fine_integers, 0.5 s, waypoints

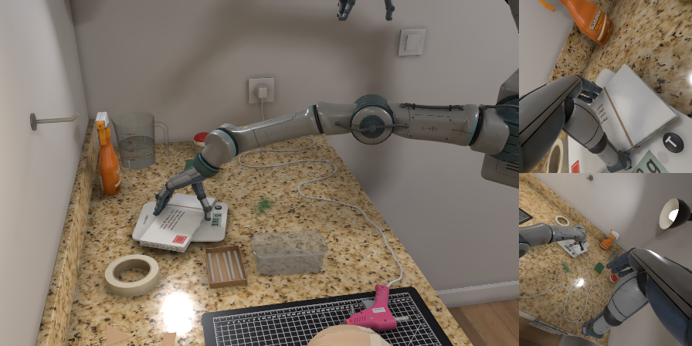R 460 132 470, 0 0 -100, 73 68 0, 93, tips 15 -10 122, 21 103 119, 4 105 123, -13 105 119, -28 101 98. L 707 555 29, -8 22 -97, -94 -35 0, 93, tips 15 17 119, 21 -109 117, 4 -107 122, -12 -107 118, -28 -97 101. Camera -113 1358 756, 52 -71 -48, -81 -59 0
46038,13201,46968,12573,28782,29,9310,1482,-972,12204,2128,10338,11906,393,10507,12291,-1256,10536,11947,-2837,10149,9843,70730,55496,2853,-24558,17047,2917,9310,1532,1718,11913,2111,-10893,11682,361,-10665,12214,-1243,-10734,11842,-2816,-9660,10051

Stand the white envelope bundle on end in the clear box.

46110,13252,46941,12575,28786,19,9310,1481,-970,12205,2128,10337,11907,393,10506,12291,-1256,10535,11947,-2837,10148,9843,66982,55932,8554,-24578,17792,1836,9310,1392,-245,12256,2126,-9061,12253,461,-9569,12406,-1242,-10327,11953,-2827,-9663,10049
